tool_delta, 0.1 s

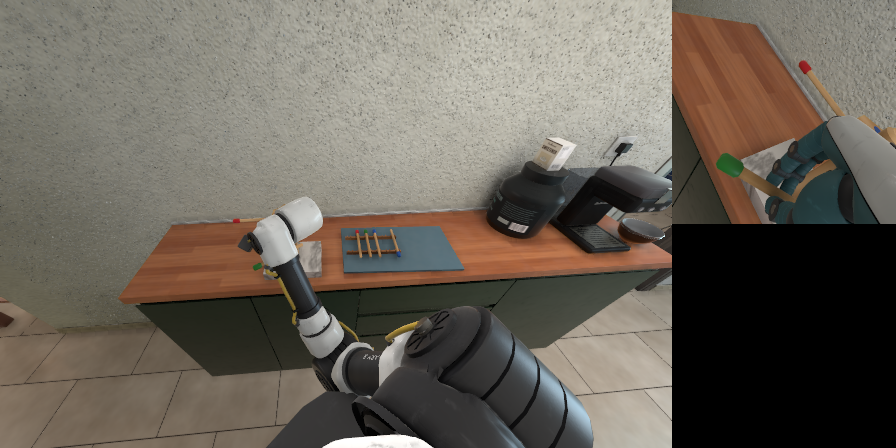R -166 459 408, -9 100 0, -63 -6 77, 5, tips 15 35 124, 23 55 126, 7 56 125, -10 42 56, -22 42 51. Base. Head -44 40. Camera 659, 0 65 76, 100 0 0

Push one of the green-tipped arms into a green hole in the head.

R525523494497500472495t502516495i498491497m499493497r500500500l501500501 B500500500
